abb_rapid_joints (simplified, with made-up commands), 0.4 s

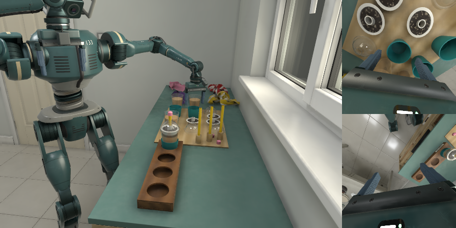R joints 122 38 -89 112 -58 99 -103, 350 -121 392, 0 0 -100, 0 100 0, 110. L joints 82 109 -102 96 -89 70 -36, 235 615 103, 0 0 -100, -38 -93 0, 92. Torso joints 411. Base. Camera 1137 -350 530, -71 61 -36, 65 76 1
T_ROB_R: MoveAbsJ [122.4,38.1,-89.5,112.4,-58.3,98.8,-103.1], v10, fine, tool0;
T_ROB_R: g_MoveTo 110.0;
T_ROB_L: MoveAbsJ [81.5,109.2,-102.0,95.6,-88.9,70.1,-36.5], v10, fine, tool0;
T_ROB_L: g_MoveTo 92.0;
Set_torso [411.3];
Set_base [0.0,0.0,0.0];

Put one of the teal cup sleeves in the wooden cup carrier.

T_ROB_L: MoveAbsJ [79.6,106.5,-106.9,93.1,-88.1,63.2,-36.7], v100, fine, tool0;
Set_base [-0.2,0.0,0.0];
